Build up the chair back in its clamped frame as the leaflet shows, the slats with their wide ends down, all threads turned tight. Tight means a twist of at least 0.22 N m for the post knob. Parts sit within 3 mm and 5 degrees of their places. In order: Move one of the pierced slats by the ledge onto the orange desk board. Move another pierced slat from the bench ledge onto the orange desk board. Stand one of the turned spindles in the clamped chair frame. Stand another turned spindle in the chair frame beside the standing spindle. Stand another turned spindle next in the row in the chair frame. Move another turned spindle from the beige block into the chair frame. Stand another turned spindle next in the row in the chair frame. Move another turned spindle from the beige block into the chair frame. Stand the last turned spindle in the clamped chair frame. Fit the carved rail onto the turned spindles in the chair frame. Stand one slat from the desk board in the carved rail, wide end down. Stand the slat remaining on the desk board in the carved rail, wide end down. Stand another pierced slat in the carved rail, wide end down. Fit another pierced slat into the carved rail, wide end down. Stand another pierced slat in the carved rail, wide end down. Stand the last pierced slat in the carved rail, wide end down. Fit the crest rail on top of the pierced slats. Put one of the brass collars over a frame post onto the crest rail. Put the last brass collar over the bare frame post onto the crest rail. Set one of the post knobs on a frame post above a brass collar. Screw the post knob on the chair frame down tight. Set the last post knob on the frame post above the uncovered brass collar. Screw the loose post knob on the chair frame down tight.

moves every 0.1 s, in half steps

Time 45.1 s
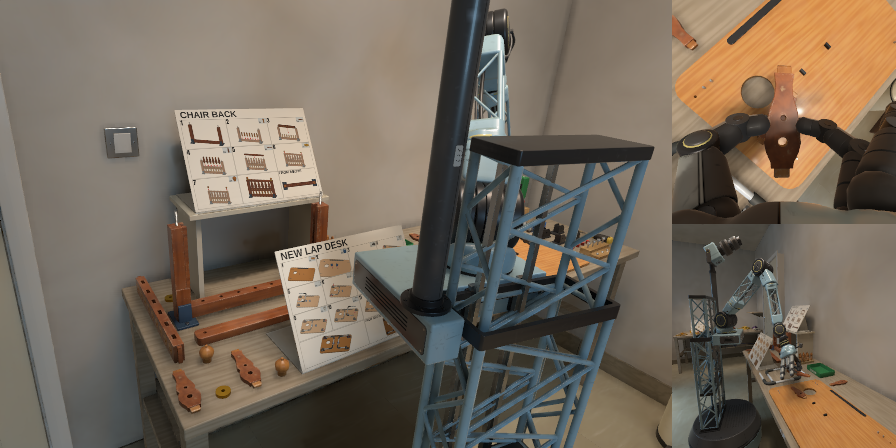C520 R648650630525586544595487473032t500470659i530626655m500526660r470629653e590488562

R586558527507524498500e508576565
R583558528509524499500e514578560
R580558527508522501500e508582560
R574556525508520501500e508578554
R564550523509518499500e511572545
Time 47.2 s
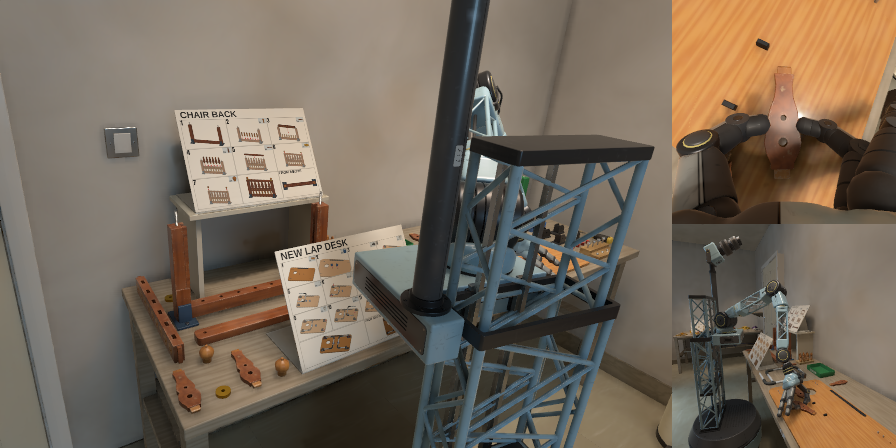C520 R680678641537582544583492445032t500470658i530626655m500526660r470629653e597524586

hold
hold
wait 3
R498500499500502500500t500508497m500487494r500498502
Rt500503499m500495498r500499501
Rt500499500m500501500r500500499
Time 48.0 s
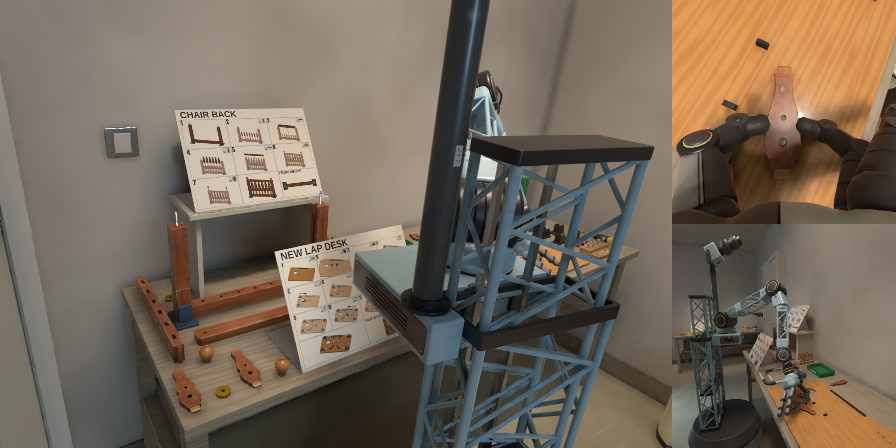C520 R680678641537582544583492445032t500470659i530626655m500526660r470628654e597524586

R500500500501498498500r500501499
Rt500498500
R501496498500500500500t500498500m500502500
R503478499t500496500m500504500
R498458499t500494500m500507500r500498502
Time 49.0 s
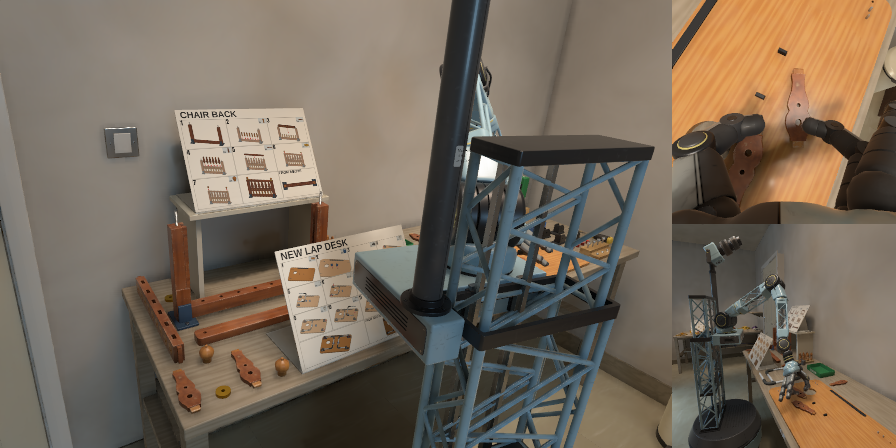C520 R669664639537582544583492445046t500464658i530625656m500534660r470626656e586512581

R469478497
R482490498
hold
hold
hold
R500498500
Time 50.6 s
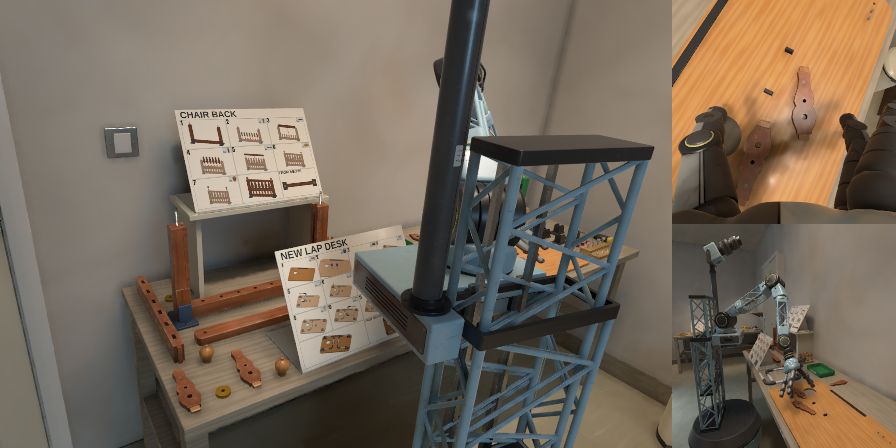C520 R665662639537582544584491446152t500409676i530625657m500590678r470625657e581510580

R474496497491480497500t500507500m500492500
R459496496486472493500t500510500m500490500
R451496495482464491500t500510499m500490499
R443496492480458491500t500509499m500490499
R441496491480452491500t500507499m500490499
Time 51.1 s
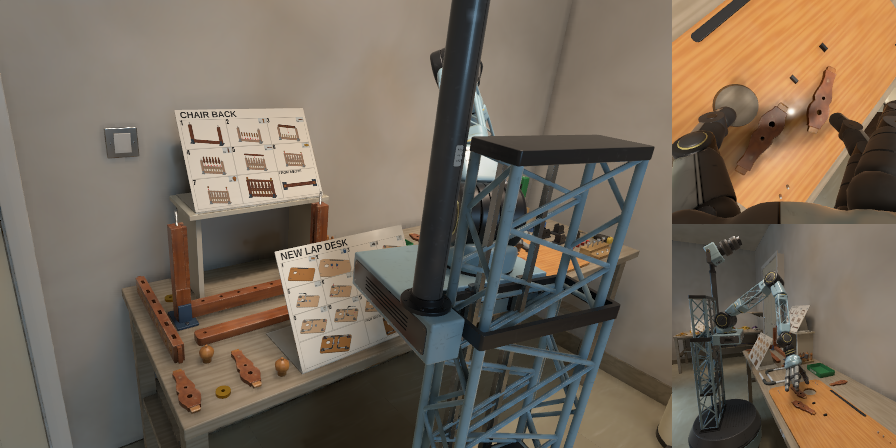C520 R653661637530586541595478478128t500422676i530625657m500574678r470625657e577505577

R436496494480450491500t500506500m500490500e508468477
R434496493479450492500t500506500m500489500e518464475
R438492490481450493500t500507500m500489500e513466475
R437494492483448494500t500508500m500488500e513470477
R436496494486448493500t500508500m500488500e512474479
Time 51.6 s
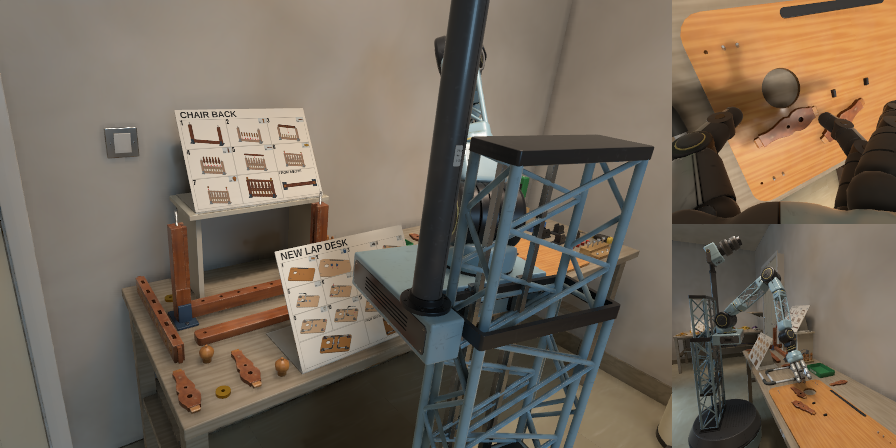C520 R635660635518591537591470529102t500431676i530625657m500557678r470625657e577498571

R439496493486448493500t500508500m500488500e511476481
R438494490487448495500t500509500m500488500e504480482
R436496489487448495500t500509499m500488500
R438496490489448496500t500510499m500488500
R437496492491446497500t500510500m500488500
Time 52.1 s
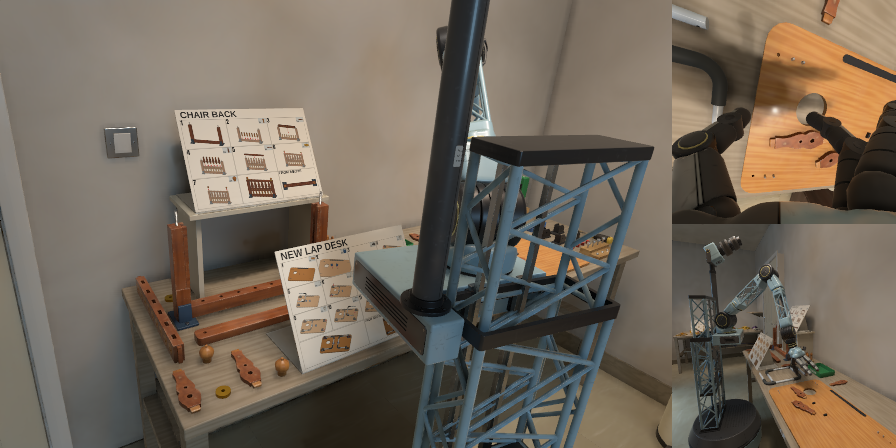C520 R617659633506594532563471572073t500443675i530625657m500540678r470625657e576493567

R437496492493446495500t500510500m500488500
R437496492495446496500t500510500m500495500
R437494492495446496500t500511500m500495500
R437494492497446497500t500512500m500497500
R437496492499446497500t500512500e488492493
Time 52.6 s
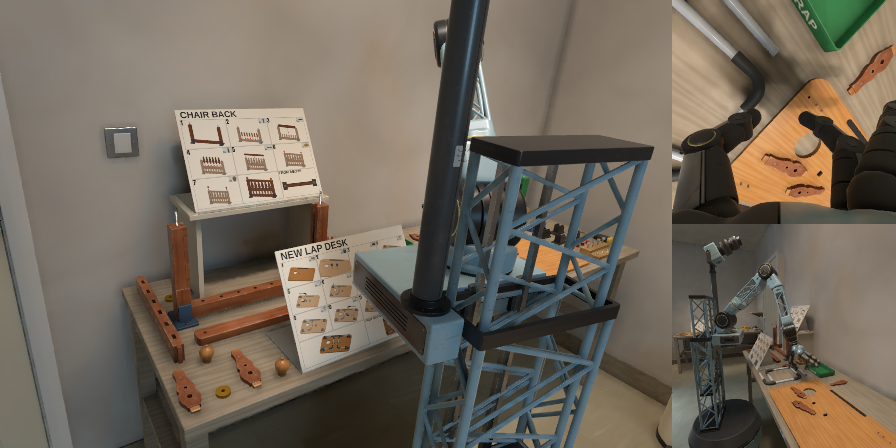C520 R600657631495596528517473595049t500458676i530625657m500530678r470625657e573490564

R439496493499446496500t500512500e487494495
R436496494499446496500t500501500m500496500r500499501e492492493
R439496493502446494500t500505498i500497503m500489497r500497503e497492490
R441496491504446495500t500502500i500499500m500501500r500499500e497492490
R439494493504448495500t500502500m500501500
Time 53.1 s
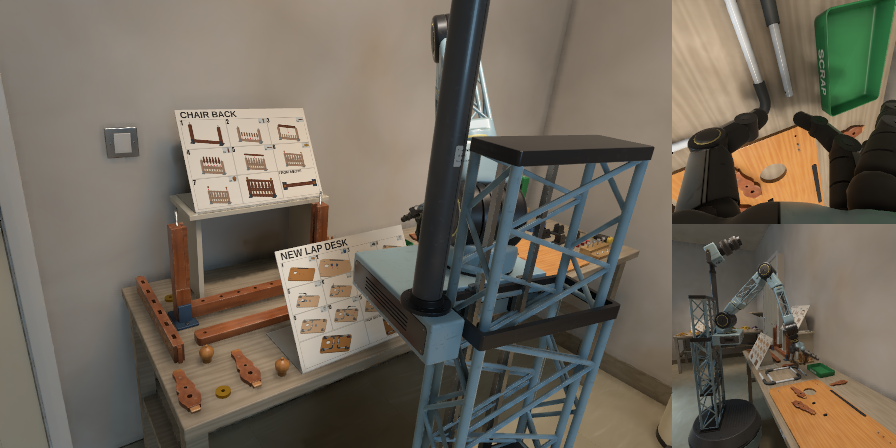C520 R583656629486596524466472590035t500466675i530623659m500525677r470623659e571488562

R439494493506448494500t500506499i500498501m500495499r500499501
R439496493506446494500t500500501i500502498m500503501r500502499
R439496493507446492500i500502499m500503501
R438496495509448493500t500500501
R439494493509448493500
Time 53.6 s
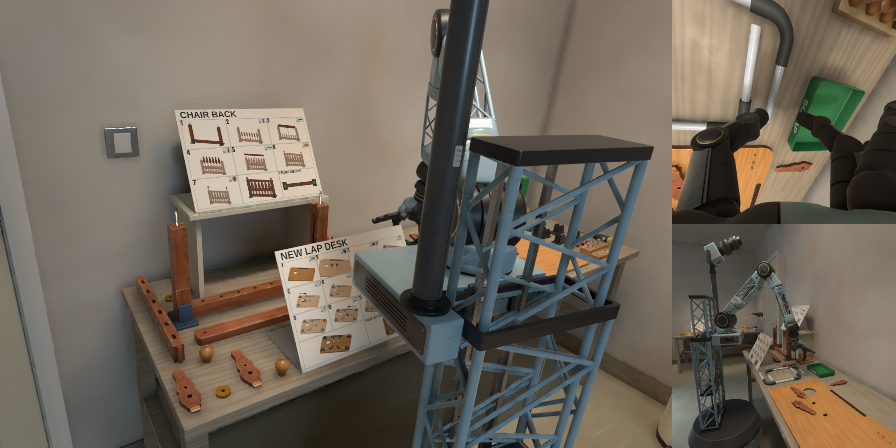C520 R566655627482596522425472560037t500467676i530625656m500528678r470624658e571485560

R441494491509446493500t500502500m500502500r500501499e493494495
R439496493509446493500m500501500
R439496493509448493500
R441496491511448493500r500502498
R440496491511448493500
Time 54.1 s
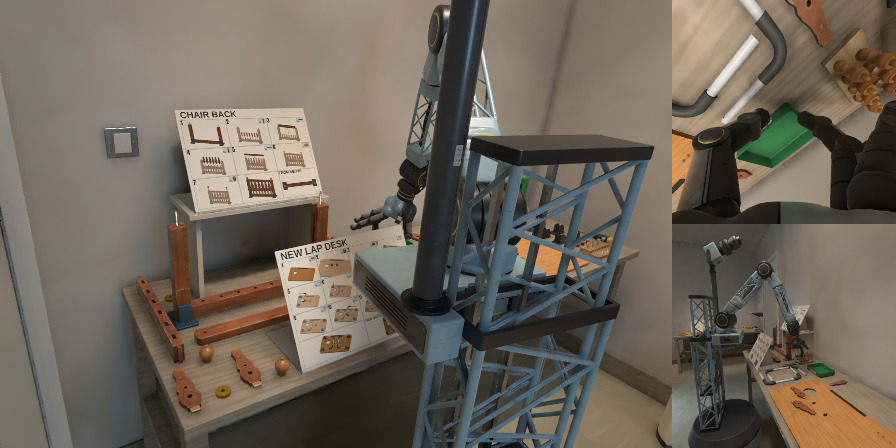C520 R549654625478595521404475512037t500469676i530625657m500529678r470623658e570484559

R441496493511448493500
R439494493510448495500
R441494493511448493500e492500499
R441494493513448494500e490502498
R439496493513448494500e493504502
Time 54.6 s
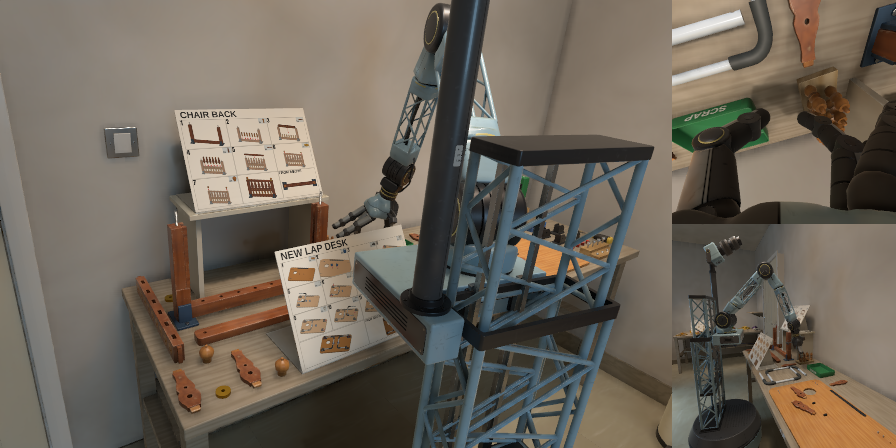C520 R532653623474595519409483462037t500469676i530625657m500529678r470623659e568484558

R443496492513448494500
R445496493512452496500e512506509
R449498494511458498500e518508509
R459498496510464497500e514508507
R462496495508470496500e510506508
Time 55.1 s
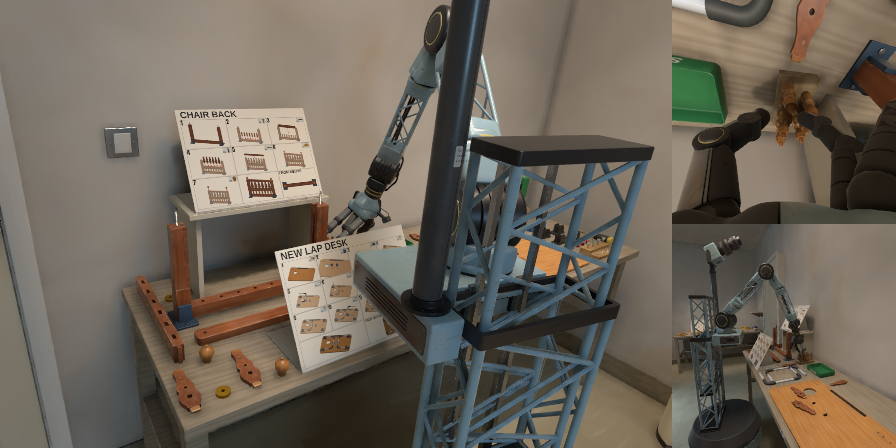C520 R518652621471594517432493427037t500469676i530625657m500529678r470623659e569486560

R468496495507476498500e506504506
R478498496504482499500e504504506
R488500498502490501500e505504504
hold
hold
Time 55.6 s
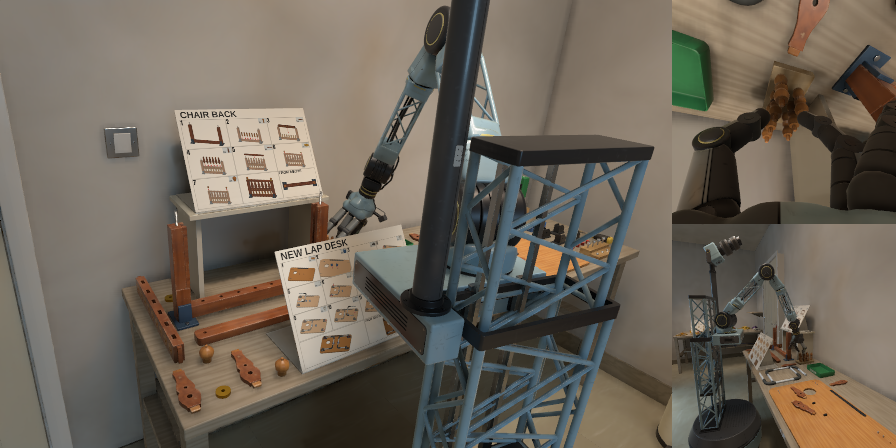C520 R514652620470594516441495420037t500469676i530625657m500529678r470623659e569486561

hold
R500516500
R502530501
R504538501
R504536501502500501500
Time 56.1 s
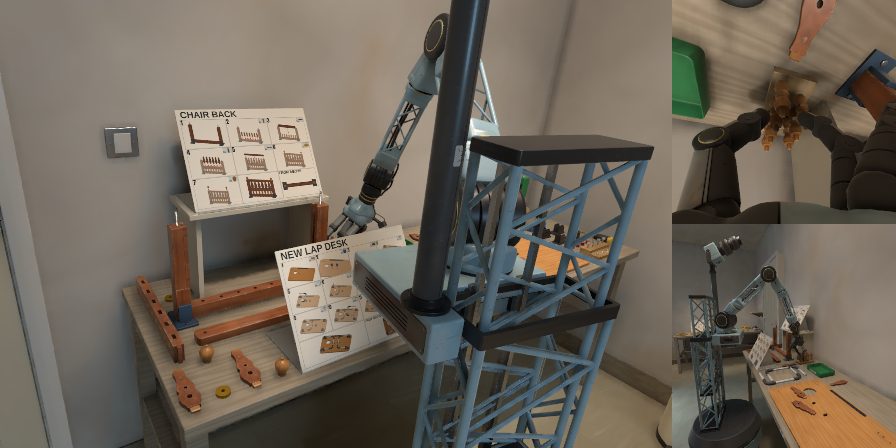C520 R515659620470594516440495420037t500469676i530625657m500529678r470623659e570490565

R503534499
R503526499
R500514500
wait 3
Rt500504500m500497500r500502498
Rt500507500m500493500
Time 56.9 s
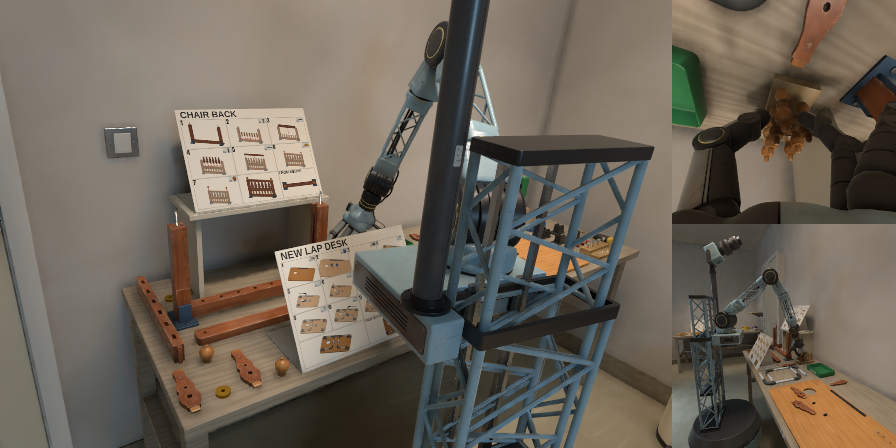C520 R515663620470594517440495420036t500469676i530625657m500528678r470623659e572495569

Rt500510500m500490500
Rt500502499m500497499r500502498
Rt500506498i500498502m500492497r500500499
Rt500502499i500499500m500497499r500503498
Rt500506499i500498502m500491498r500501499
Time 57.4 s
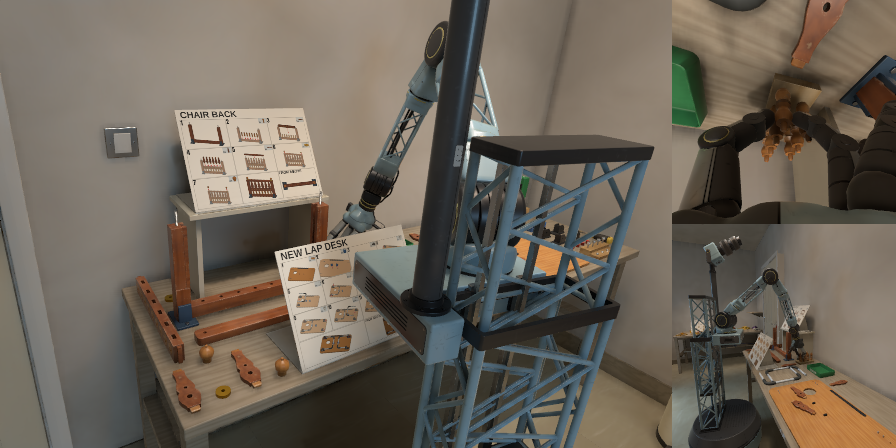C520 R515663620470594517440495420021t500476675i530624658m500520677r470620661e572495569

Rt500510498i500495504m500486496r500498501
R501488498t500511497i500493506m500483494r500492506
R503468497t500511496i500491507
R510448489503498497500t500511496i500492506r500492506
R520436480504496495500i500493505r500492505
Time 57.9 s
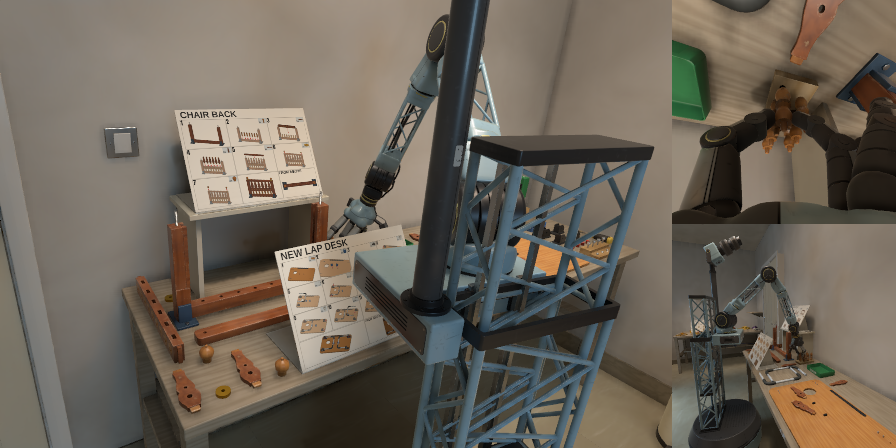C520 R516657619470594518441497419018t500478675i530613667m500519677r470614665e572489564

R529426468504494495500i500494504r500492505
R535416464505492493500i500494504r500492505
R531412456505490493500i500495503r500492505
R522412446505490493500i500496502r500492505
R505420438502490494500r500492504
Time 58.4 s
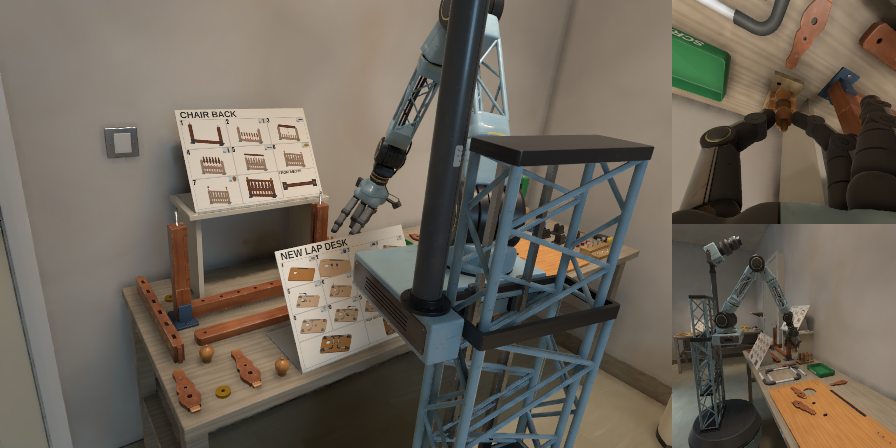C520 R524634609474594521447504415018t500478675i530605672m500519677r470602673e574470541

R482432425499490496500i500497502
R461448420498490499500i500496502
R447462417496490501500r500497501
R440474419495492502500
R431482420495492502500i500498501
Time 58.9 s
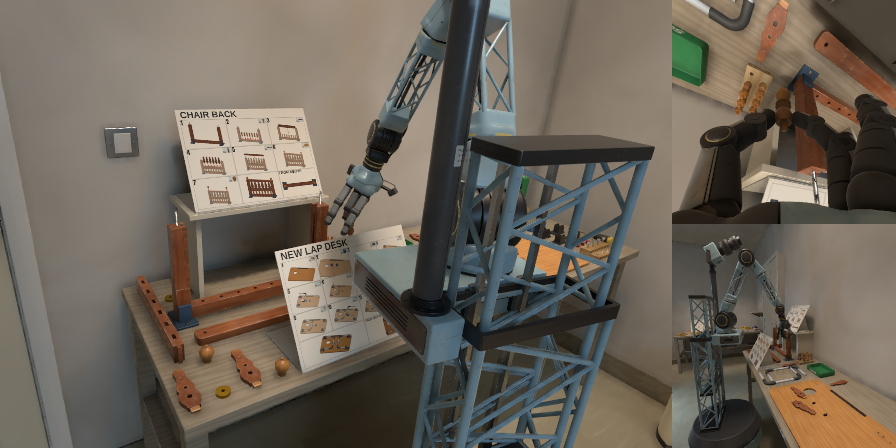C520 R513621587473595517455503411018t500478675i530600674m500519677r470595676e570460520

R428488423494492504500i500497501
R425494426492492504500
R423500431494492504500
R418504432495492502500i500497501
R417508436495492502500e458506499
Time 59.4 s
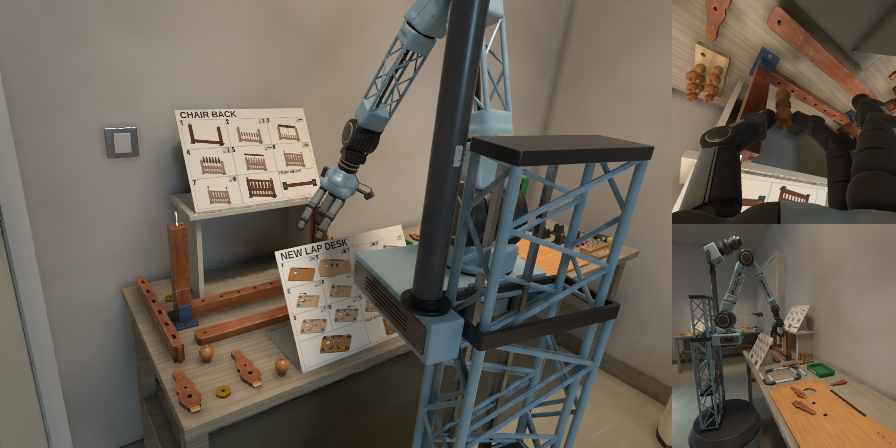C520 R492620567469595511461498408018t500478675i530596676m500519677r470595676e562458515

R413514441497490503500e453510506
R411520446497490503500e448514515
R411524453497490503500e440520519
R409530456499490502500e434524518
R408534460499490502500e429528519
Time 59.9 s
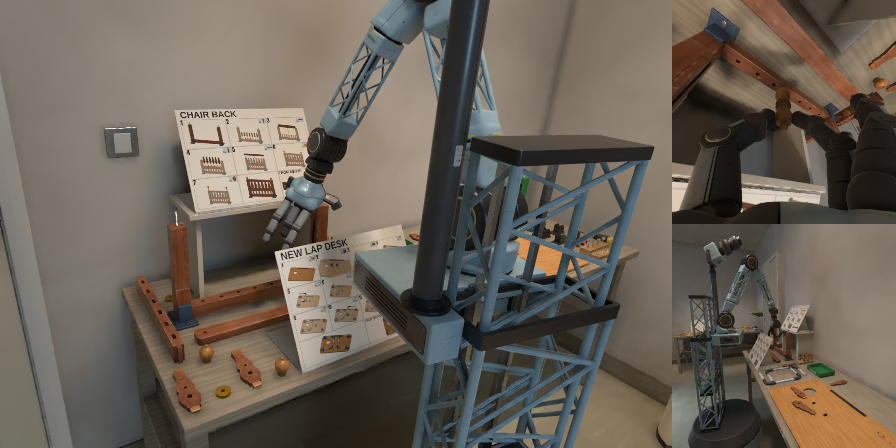C520 R468626553467594506469495405018t500478675i530595676m500519677r470595676e546463517

R407536462499492502500
R406538466499490502500
R407540468501490503500
R408540471501490503500
R408540471500492500500
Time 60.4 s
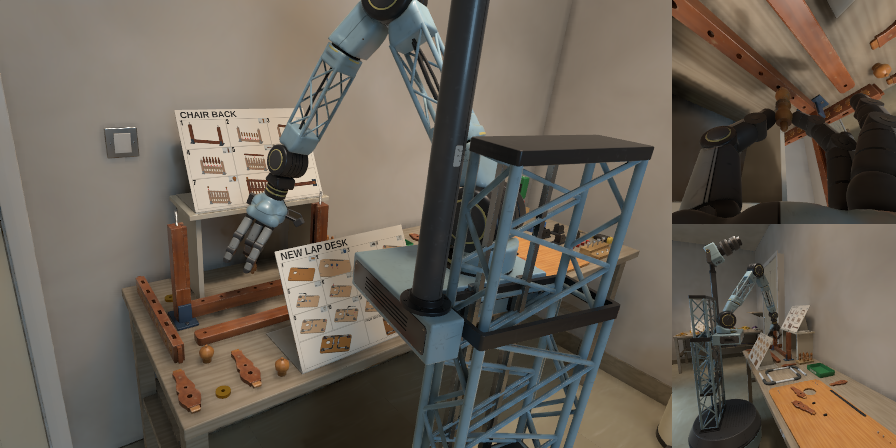C520 R442636543466594503478495403018t500478675i530595676m500519677r470595676e524473521

R408540471500492500500
R413538470501492503500
R424534475501492503500
R434530478501492503500
R441526481499494502500e453532489
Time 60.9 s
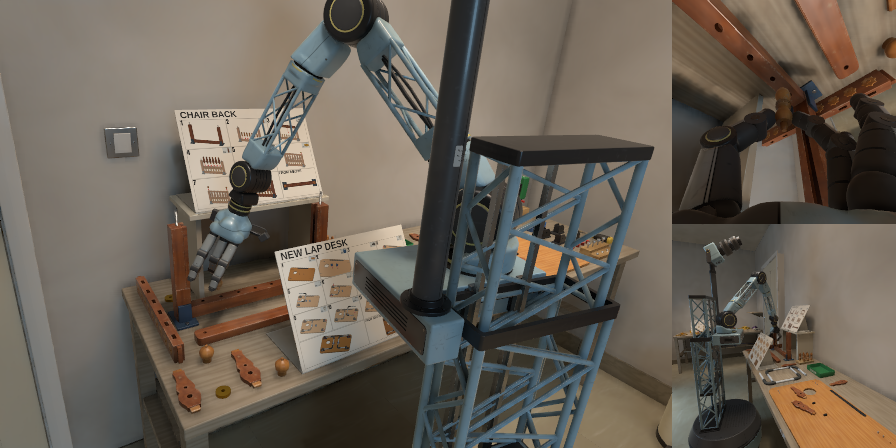C520 R420647536466594500486495401018t500478675i530595676m500519677r470595676e505484519

R454522485499496502500e461526490
R470520489502496501500e473522499
R482514496e484516503
R492508497e493508502
hold
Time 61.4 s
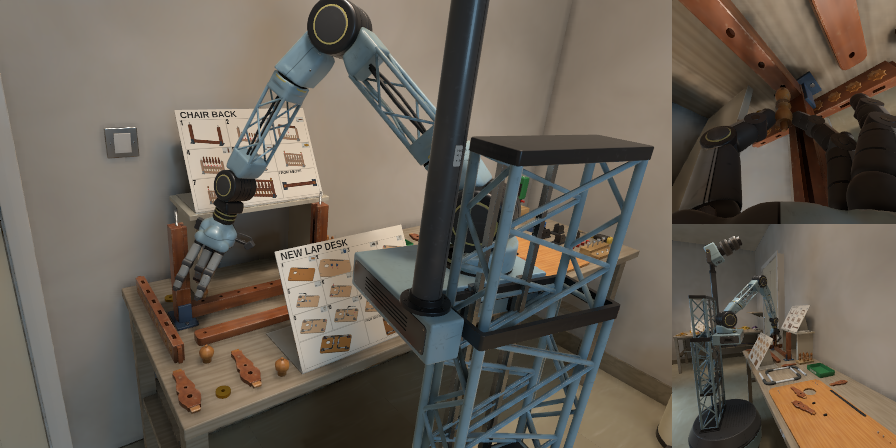C520 R412652533466594500489496401018t500478675i530595676m500519677r470595676e498489518

hold
R502498501
hold
hold
R497502501
R496504501
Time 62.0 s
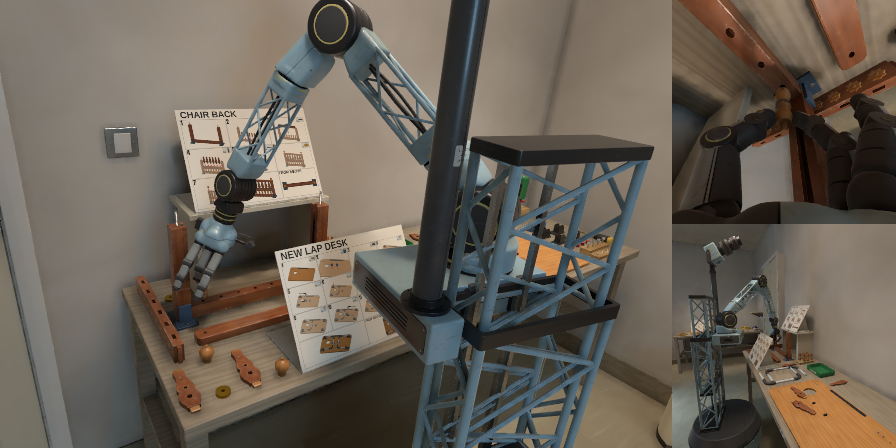C520 R412652533466594500489496401018t500478675i530595676m500519677r470595676e498489518

R496506501
R497506501
R500508500
R500510500
R500512500
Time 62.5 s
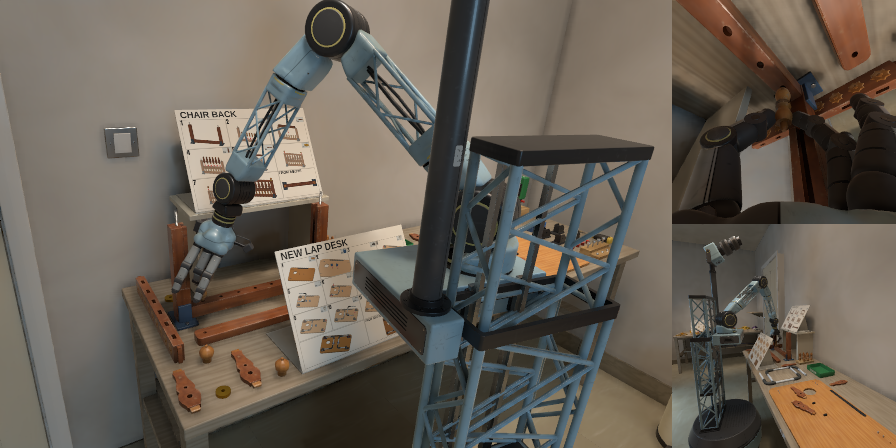C520 R411654533466594500489496401018t500478675i530595676m500519677r470595676e497491519

R500512500
R502510501
R502510501
R500510500
R500510500
